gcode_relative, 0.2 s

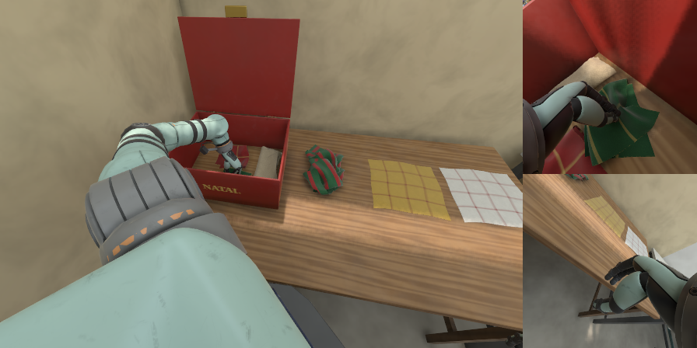R 458 -238 892, 0 0 -100, 84 54 0, 39, tips 13 13 104, 18 65 106, 3 66 106. L 242 575 837, -36 6 -93, -56 78 27, 0, tips 11 -37 104, 19 -40 105, 4 -43 105. Base. Head 54 49. Camera 55 65 1475, 36 54 -76, 81 -58 -3

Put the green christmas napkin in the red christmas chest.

T1 G91 G1 X0.0 Y0.0 Z0.0 A0.0 B0.0 C0.0 S39.2
T2 G91 G1 X0.3 Y-2.1 Z17.7 A0.0 B0.0 C0.0 S27.0
T2 M100 (thumb) 0.1 15.1 1.4
T2 M100 (index) 0.5 -17.7 1.3
T2 M100 (middle) -0.1 -13.6 0.9
